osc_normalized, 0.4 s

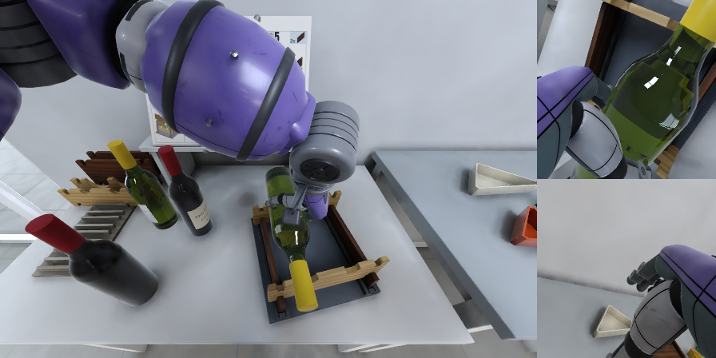R 388 -441 395, 32 -22 -92, 76 -52 39, 96, tips 15 -12 123, 21 106 124, 4 106 125, -13 107 122. L 415 -35 197, 42 55 -72, -3 80 60, 68, tips 18 -11 125, 21 -95 127, 5 -92 125, -13 -90 121. Base. Head 0 43. Camera 172 0 513, 73 0 -68, 0 -100 0

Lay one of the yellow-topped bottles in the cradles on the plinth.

[0.000, 0.000, 0.000, 0.000, 0.000, 0.000, -1.00, 0.000, 0.000, 0.000, 0.000, 0.000, 0.000, 0.000, 0.000, 0.000, 0.000, 0.000, 0.000, 0.052, -0.094, -0.146, -0.136, -0.160, 0.155, -0.10, -0.006, 0.000, -0.006, 0.000, 0.000, 0.000, 0.000, 0.000, 0.000, 0.000, 0.000, 0.000, 0.000, 0.000, 0.000, 0.000, 0.000]
